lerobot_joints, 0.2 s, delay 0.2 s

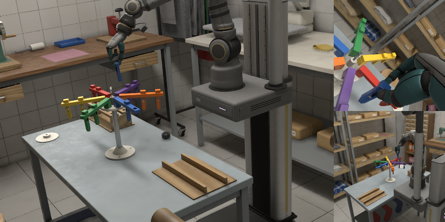R joints 70 2 40 108 25 40 -46, 463 -161 343, 0 -3 -100, 100 2 -1, 2, tips 13 31 104, 14 55 105, 5 37 53. Torso joints 580. Base. Camera 1199 1418 775, -48 -81 -35, -84 54 -9
{"j1.pos": 69.5, "j2.pos": 1.5, "j3.pos": 40.3, "j4.pos": 108.0, "j5.pos": 24.6, "j6.pos": 40.4, "j7.pos": -45.7, "grip.pos": 3, "thumb_x.pos": 12.6, "thumb_y.pos": 31.2, "thumb_z.pos": 104.2, "index_x.pos": 13.6, "index_y.pos": 54.9, "index_z.pos": 104.8, "middle_x.pos": 5.5, "middle_y.pos": 37.4, "middle_z.pos": 53.1, "t1.pos": 580.1, "forward.pos": 0.0, "left.pos": 0.0, "turn_left.pos": 0.0}

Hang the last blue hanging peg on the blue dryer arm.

{"j1.pos": 60.1, "j2.pos": -2.6, "j3.pos": 49.1, "j4.pos": 108.0, "j5.pos": 12.2, "j6.pos": 37.7, "j7.pos": -19.7, "grip.pos": 0, "thumb_x.pos": 13.7, "thumb_y.pos": 40.2, "thumb_z.pos": 101.4, "index_x.pos": 14.8, "index_y.pos": 45.4, "index_z.pos": 102.0, "middle_x.pos": 5.5, "middle_y.pos": 36.9, "middle_z.pos": 53.6, "t1.pos": 580.1, "forward.pos": 0.2, "left.pos": -0.2, "turn_left.pos": 0.0}
